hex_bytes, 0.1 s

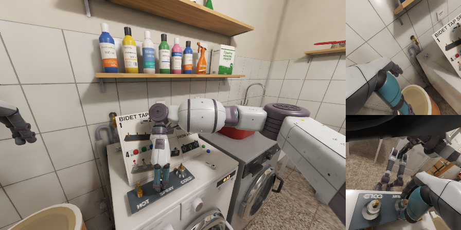R -38 375 347, -2 100 -1, -1 -1 -100, 34, tips 21 31 153, 30 85 155, 6 85 155. L -400 172 236, 0 100 0, 42 0 -91, 119, tips 22 14 152, 30 -130 154, 6 -130 154. Base. Head -25 18. Camera 434, 0 32 95, 100 0 0

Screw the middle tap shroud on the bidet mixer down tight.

8017FA7FB7FD7E6566B7F800800800800800800800800800800800800800800800000800800800800800800800800800800800800800800
